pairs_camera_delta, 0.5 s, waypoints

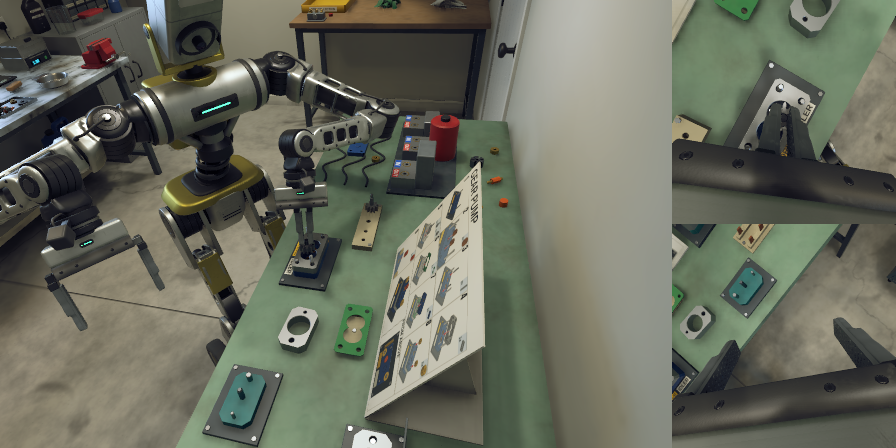R -340 122 653, 34 90 27, -79 43 -43, 110. L -67 32 925, 7 97 25, -100 8 0, 9. Base. Camera 1558, -6 -76 -65

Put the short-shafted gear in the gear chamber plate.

R: position x=+0 y=+0 z=+0 | L: position x=+1 y=+4 z=+3 rotation rx=+0.0 ry=+0.1 rz=+0.0 grip=-9 | base forward=+0 left=+0 turn_left=+0.0
